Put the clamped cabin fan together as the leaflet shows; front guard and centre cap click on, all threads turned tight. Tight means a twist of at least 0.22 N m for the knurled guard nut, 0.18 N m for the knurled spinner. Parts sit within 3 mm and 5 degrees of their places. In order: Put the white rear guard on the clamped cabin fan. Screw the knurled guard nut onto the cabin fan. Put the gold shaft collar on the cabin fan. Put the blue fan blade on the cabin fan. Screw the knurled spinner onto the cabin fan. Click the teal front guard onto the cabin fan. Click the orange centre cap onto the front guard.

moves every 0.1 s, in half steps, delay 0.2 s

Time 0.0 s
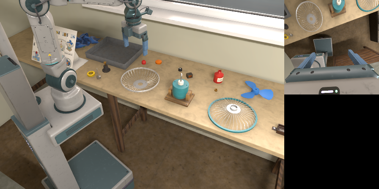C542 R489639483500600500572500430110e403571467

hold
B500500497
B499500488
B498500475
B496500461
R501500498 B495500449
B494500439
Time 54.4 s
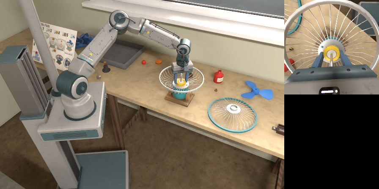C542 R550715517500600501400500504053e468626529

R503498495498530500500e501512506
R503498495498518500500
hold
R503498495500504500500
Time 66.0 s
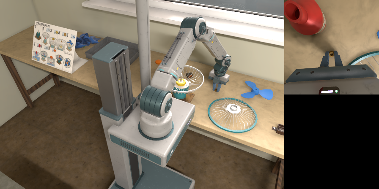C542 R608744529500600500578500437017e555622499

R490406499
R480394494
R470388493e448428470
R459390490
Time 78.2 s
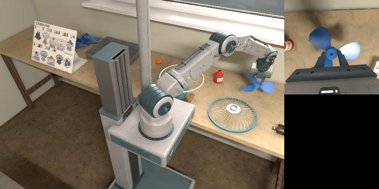C542 R661721519509598518590499456040e583630476

R414422492e429406488
R407432494499502501500e425414487
R401436497e422418484
R398442497499502501500e421426483
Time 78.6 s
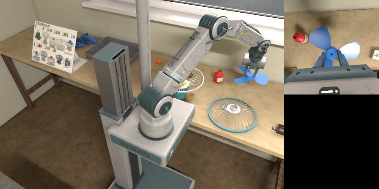C542 R645704518510598518589499455040e570609474

R395446497
R393450497499502501500
R391454498
R390462497499502501500
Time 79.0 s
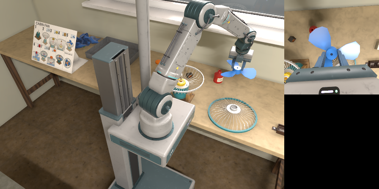C542 R621692517510598518588499453040e550590469

R388468498
R385474498500502500500
R384480497500502500500
R383488495
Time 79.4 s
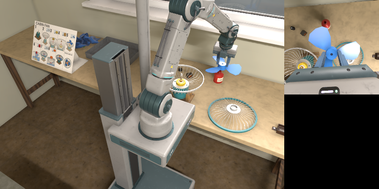C542 R602685517510598517588499452040e538583463

R384494497499502501500
R384500497
R384504497
R385510498
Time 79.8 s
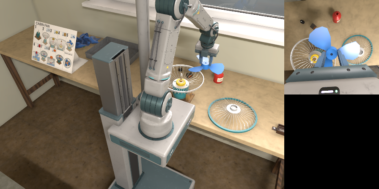C542 R575684516510598517587499451040e523575453

R390516499500502500500
R411524501
R435528502
R466522503
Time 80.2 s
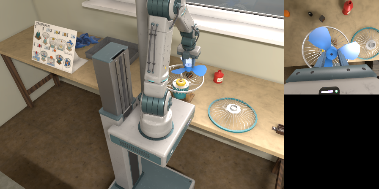C542 R556686517511598517587499450040e517574448

R487512501
hold
hold
R500500500
